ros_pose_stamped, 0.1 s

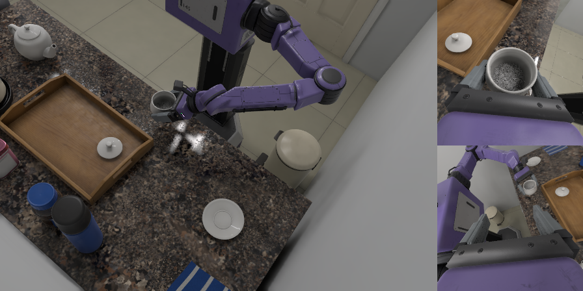R 353 -156 348, 2 84 -54, 98 -11 -14, 94. L 476 130 92, 24 -75 -61, -96 -29 -2, 88. Camera 982 571 1029, -47 -20 -86, -59 79 14
right_pose: {position: {x: 0.3526, y: -0.1560, z: 0.3479}, orientation: {x: -0.675, y: -0.559, z: -0.315, w: 0.364}}
right_gripper: {position: 0.0940}
left_pose: {position: {x: 0.4755, y: 0.1295, z: 0.0917}, orientation: {x: 0.719, y: -0.536, z: 0.361, w: 0.256}}
left_gripper: {position: 0.0883}

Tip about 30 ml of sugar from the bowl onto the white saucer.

right_pose: {position: {x: 0.3523, y: -0.1558, z: 0.3480}, orientation: {x: -0.675, y: -0.559, z: -0.315, w: 0.364}}
left_pose: {position: {x: 0.4959, y: 0.1901, z: 0.0940}, orientation: {x: 0.746, y: -0.558, z: 0.320, w: 0.170}}
left_gripper: {position: 0.0779}
